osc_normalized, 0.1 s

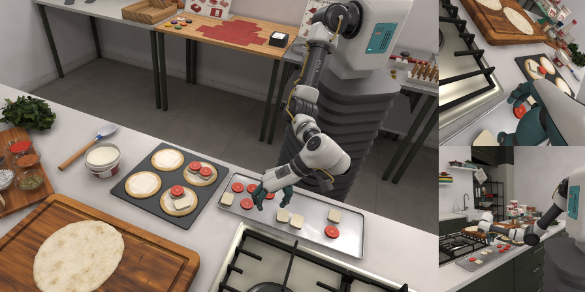R 464 -500 66, 0 0 -100, -13 -99 0, 51, tips 15 13 124, 24 79 125, 6 80 125, -10 40 66, -22 39 60. Base. Camera 977 -815 758, -74 21 -64, 22 97 6

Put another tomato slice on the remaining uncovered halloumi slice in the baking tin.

[0.067, 0.128, -0.001, -0.001, 0.000, -0.049, -0.07, 0.000, 0.000, 0.000, 0.000, 0.000, 0.000, 0.000, 0.000, 0.000, 0.000, 0.000, 0.000, 0.000, 0.000, 0.000, 0.000, 0.000, 0.000]
